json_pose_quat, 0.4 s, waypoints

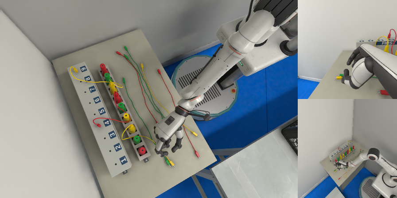R 710 340 80, 23 69 -68, 97 -9 23, 8, tips 25 45 155, 25 88 156, 9 62 105, -14 57 94, -30 55 85. Base. Camera 849 273 891, -20 -25 -95, -89 45 7
{"arm": {"position": [0.710, 0.340, 0.080], "rotation": [0.178, -0.645, -0.652, -0.356], "gripper": 0.008, "thumb": [0.025, 0.045, 0.155], "index": [0.025, 0.088, 0.156], "middle": [0.009, 0.062, 0.105], "ring": [-0.014, 0.057, 0.094], "little": [-0.030, 0.055, 0.085]}, "base": [0.000, 0.000, 0.000]}

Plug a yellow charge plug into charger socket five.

{"arm": {"position": [0.707, 0.355, 0.071], "rotation": [0.195, -0.611, -0.730, -0.236], "gripper": 0.009, "index": [0.026, 0.088, 0.156], "little": [-0.030, 0.055, 0.084]}}
